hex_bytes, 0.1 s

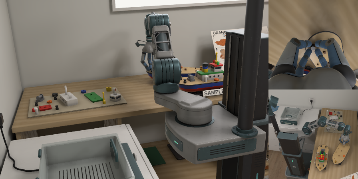R 85 459 1720, -1 100 0, 98 1 22, 22, tips 0 -21 157, 21 0 158, 0 21 158, -21 0 158. Base. Camera 557, -1 32 95, 100 4 0

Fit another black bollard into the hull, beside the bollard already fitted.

7D07AE7777FF7FE7C7DBC800800800800800800800800800800800800800800800
